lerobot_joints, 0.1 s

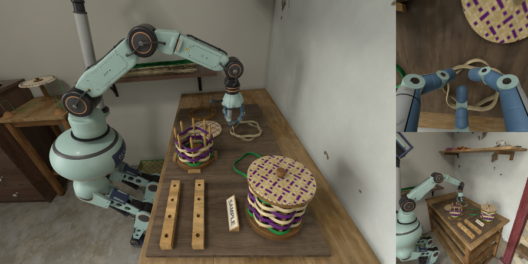R joints -3 41 67 0 62 -64, 601 37 104, 0 0 -100, 39 92 0, 22, tips 0 -19 146, 17 9 146, -17 9 146. Torso joints 177. Base. Camera 509 -745 591, -8 82 -56, 100 3 -9
{"j1.pos": -3.4, "j2.pos": 40.8, "j3.pos": 66.5, "j4.pos": -0.4, "j5.pos": 61.7, "j6.pos": -63.8, "grip.pos": 15, "thumb_x.pos": 0.0, "thumb_y.pos": -18.8, "thumb_z.pos": 146.2, "index_x.pos": 16.5, "index_y.pos": 9.3, "index_z.pos": 146.4, "middle_x.pos": -16.6, "middle_y.pos": 9.2, "middle_z.pos": 146.5, "t1.pos": 177.0, "forward.pos": 0.0, "left.pos": 0.0, "turn_left.pos": 0.0}

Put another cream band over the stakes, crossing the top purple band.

{"j1.pos": -3.6, "j2.pos": 42.8, "j3.pos": 65.0, "j4.pos": -0.5, "j5.pos": 61.3, "j6.pos": -63.0, "grip.pos": 15, "thumb_x.pos": 0.0, "thumb_y.pos": -18.8, "thumb_z.pos": 146.1, "index_x.pos": 16.0, "index_y.pos": 9.7, "index_z.pos": 146.4, "middle_x.pos": -16.8, "middle_y.pos": 9.2, "middle_z.pos": 146.4, "t1.pos": 177.0, "forward.pos": -0.1, "left.pos": 0.0, "turn_left.pos": 0.0}
